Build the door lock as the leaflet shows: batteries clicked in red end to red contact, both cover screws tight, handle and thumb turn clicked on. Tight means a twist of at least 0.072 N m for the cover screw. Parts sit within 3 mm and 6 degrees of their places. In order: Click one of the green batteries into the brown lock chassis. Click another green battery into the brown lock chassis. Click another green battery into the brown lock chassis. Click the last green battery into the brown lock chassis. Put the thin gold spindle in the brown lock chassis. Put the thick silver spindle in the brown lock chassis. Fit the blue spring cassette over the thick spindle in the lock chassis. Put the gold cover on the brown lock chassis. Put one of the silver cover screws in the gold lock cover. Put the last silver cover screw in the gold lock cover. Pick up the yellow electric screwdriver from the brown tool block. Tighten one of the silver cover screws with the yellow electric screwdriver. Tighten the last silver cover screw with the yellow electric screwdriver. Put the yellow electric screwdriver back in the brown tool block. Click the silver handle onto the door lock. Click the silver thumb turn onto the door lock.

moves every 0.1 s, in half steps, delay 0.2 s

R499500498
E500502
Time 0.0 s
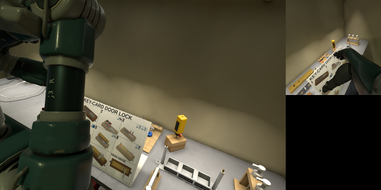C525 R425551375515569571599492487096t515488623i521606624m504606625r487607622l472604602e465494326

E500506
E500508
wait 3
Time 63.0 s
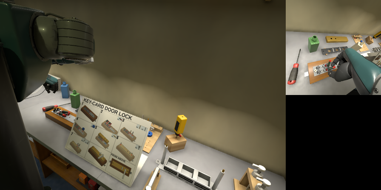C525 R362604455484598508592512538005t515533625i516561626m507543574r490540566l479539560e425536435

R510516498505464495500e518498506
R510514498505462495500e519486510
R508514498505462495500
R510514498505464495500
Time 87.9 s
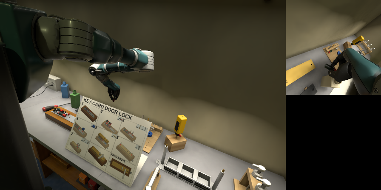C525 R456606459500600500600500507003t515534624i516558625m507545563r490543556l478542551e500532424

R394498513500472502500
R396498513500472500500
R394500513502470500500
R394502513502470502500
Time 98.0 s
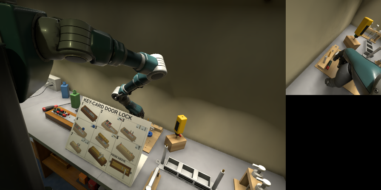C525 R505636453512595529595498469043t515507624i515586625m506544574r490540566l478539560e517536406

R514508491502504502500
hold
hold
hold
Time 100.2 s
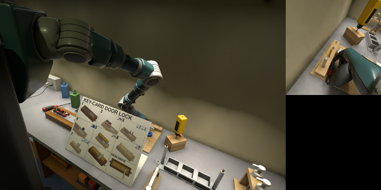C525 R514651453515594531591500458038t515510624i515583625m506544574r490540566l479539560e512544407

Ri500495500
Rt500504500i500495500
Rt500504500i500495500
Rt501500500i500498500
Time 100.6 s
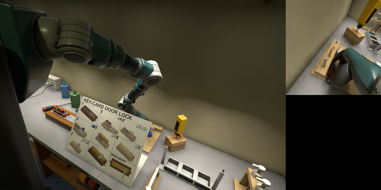C525 R514651453514594531591500458033t515512624i515577625m506544574r490540566l479539560e512544407

Rt500504500i500497500r500500499l500500499
Rt501506499i501495499m500500497r500500497l500500497
Rt500508499i500494499
Rm500500497r500500497l501500497
Rm500500497r500500497l501501498
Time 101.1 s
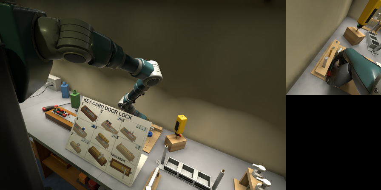C525 R514651453514594531591500458032t515512624i515574625m506544572r490540564l478539558e512544407

Rt500507500m500500497l501501498
R499498496m500500497r500501498l500501498
R496496491
R493494485500502498500
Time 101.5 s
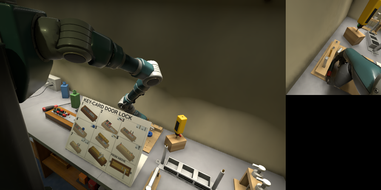C525 R514651453514594531591500458032t515512624i515574625m506544569r490540561l479540555e512544407

R490494482500504498500e498496502
R489496478500508500500e498498502
R490496482498516500500e497500503
R495498485498524502500
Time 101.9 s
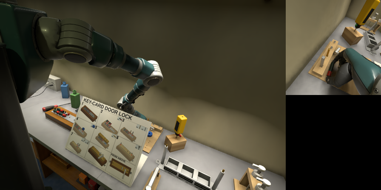C525 R512651450516594530590499456031t515513624i515575625m506544567r490541560l479541554e513543407

R495498489498530502500
R495498487498534500500
R493498487498534500500
R495498487498534500500
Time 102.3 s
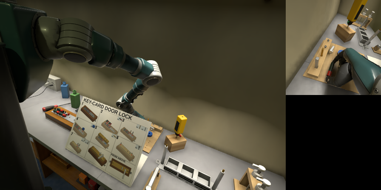C525 R512651447519595527582500442031t515513624i515575625m506544567r490541560l479541554e512544407

R495498487500536500500
R495498485500536500500
R497500484500534500500
R497498486500534498500
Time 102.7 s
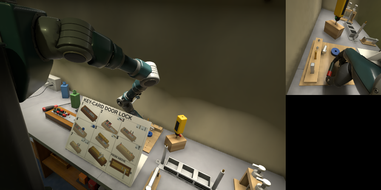C525 R511651444525595519561499421031t515513624i515575625m506544567r490541560l479541554e509546409

R495498487502532498500
R493498487502530498500
R495500489502526498500
R498500490502522498500
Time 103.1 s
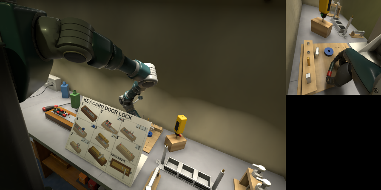C525 R510651441530595512540499408031t515513624i515575625m506544567r490541560l479541554e508548409

R498502492502514498500
R497502497502508498500
Rt499507499i501494499m500500499r500501499
hold
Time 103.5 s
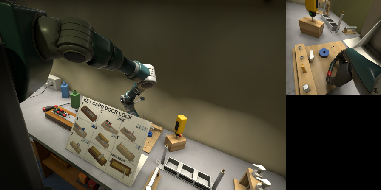C525 R510651440533594508527499404031t515513624i515575625m506544567r490541560l479541554e507549409

hold
R499500496
R499502496502500502500t500505500i501495500
Rt500502500i500499500
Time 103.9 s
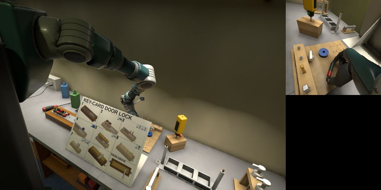C525 R510651440534594508525499403031t514513624i515575625m506544566r490542559l479541554e507549409

Rt500499500i500501500
Rt500499500i500501500
Rt500498500i500502500
Rt500497500i500502500
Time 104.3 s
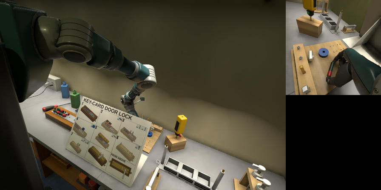C525 R510651440533594509525500403032t514513624i515576625m506544566r490542559l479541554e507549409

Rt500493500i500507500m500500501r500500501l500500501
Rt500492500i500507500m500500504r500500502l500500502
Rt501492500i500506500m500500506r499500503
Rt501494500m500500506r499500503l500500502
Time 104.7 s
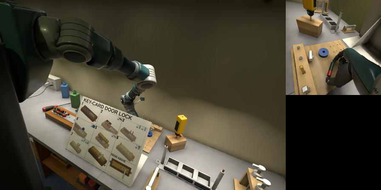C525 R510652440533594509525500403040t514508624i515583625m506544568r490542560l478541555e507549409

R498496498500498500500r500500502
R491478496m500500502r500500502l500500502
R487460495498494500500t500502500r500500502
R491466496492484502500t499505500
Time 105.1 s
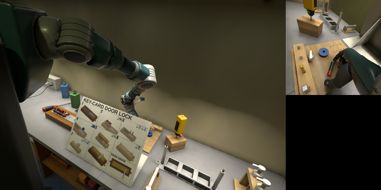C525 R509650440533594509526500403047t516503624i515585625m506544574r490542563l478541557e508548409

R497484497488474503500i500497500r500498502l501498502
R502494498487468505500t500508500i500492500
R502494498487466505500t500512500i500488500r500499501
R503494497489464505500t500512500i500488500
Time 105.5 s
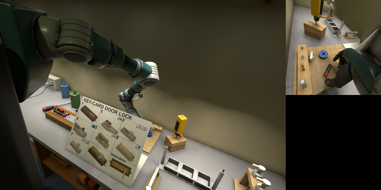C525 R508645439529596508543495410040t515508624i515582625m506544574r490540566l479539559e510545409

R502494498489464505500t500510500i500493500
R502494498489466505500t500509500i500495500
R502492500489466505500t500499500i500496499
R503494497489464507500t501502500i501492499m500500498r500500497l500501498
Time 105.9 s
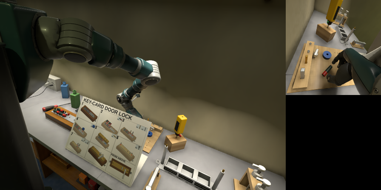C525 R509645439524597507563490423022t515521624i515571626m506544574r490540566l479539560e511544408

R502494498491464506500t500502500i500498500m500500501r500500501l500501500
R502494498491464506500t500503500m500500501r500500501
R502494498491464506500t500506499i500497499m500500498r500500499l501500499
R502494498491464506500t500501500i499500500m500500501r500500501l500499500
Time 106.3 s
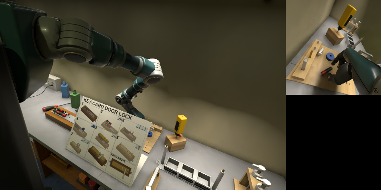C525 R510644439518598505582488444016t515523624i516566625m506543574r490540565l478539559e513541407

R503494497493464506500t500504499i500496499m500500499r500500499l500500499
R503494497493464506500t500499501i500503501m500500502r500500501l500500501e514480491
R502494498494464508500
R502494500495464507500
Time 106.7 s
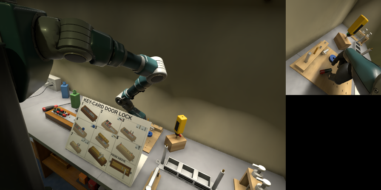C525 R510642439511599503596490473012t515527624i515565625m506543573r490540565l478539559e517537404

R503494497495464507500
R502494498495462507500
R502494498495464507500
R501494496497468507500
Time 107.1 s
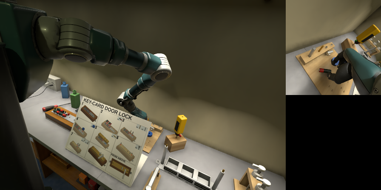C525 R511641439506600501600494497015t515525625i516568626m506543574r490540566l478539559e520534402

R502494498497470507500
R502496498499476504500
R500496498499484504500
hold
